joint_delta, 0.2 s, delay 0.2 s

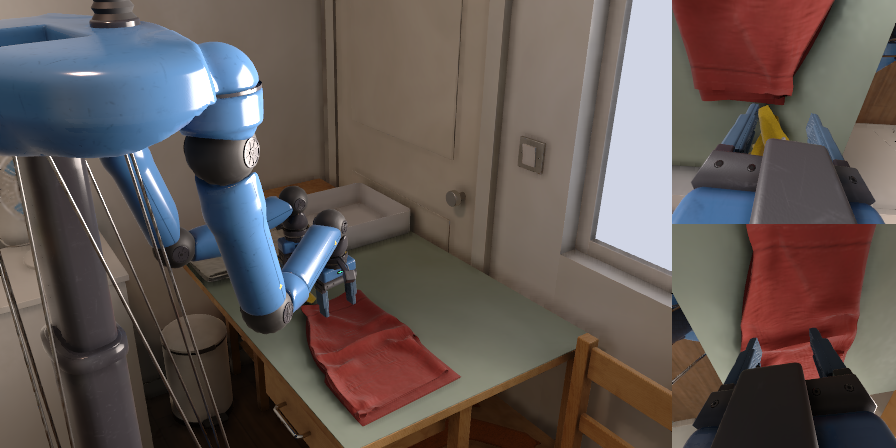R joints -27 11 93 -1 -98 -58, 479 -21 110, 10 2 -99, 99 -10 10, 70. L joints -9 9 95 3 -102 -99, 494 141 108, 2 -6 -100, -95 31 -4, 70. Torso joints 777. Base. Camera -427 -1080 949, 59 69 -41, 75 -66 -2

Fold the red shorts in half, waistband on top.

R459476526511525659500 L519541444508494341500 B500500500
